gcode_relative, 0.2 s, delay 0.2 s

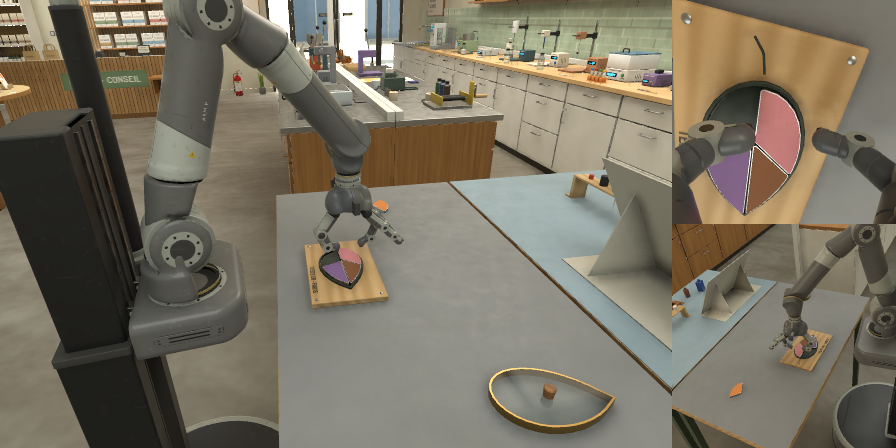R 435 154 42, 1 4 -100, 100 4 1, 47, tips 0 -36 158, 30 124 157, 0 34 160, -30 124 157. Base. Camera 166 -755 570, 23 87 -44, 96 -27 -3

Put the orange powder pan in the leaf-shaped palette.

G91 G1 X27.6 Y41.7 Z13.1 A-0.5 B0.0 C0.9 S47.2
